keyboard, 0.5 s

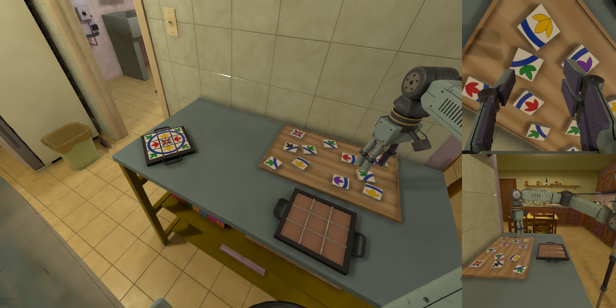R 431 431 428, -1 100 0, -98 -1 -22, 59. Base. Head 34 43. Camera 528, 0 68 73, 100 0 0

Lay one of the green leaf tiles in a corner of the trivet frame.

> d17 f31 w13 e23
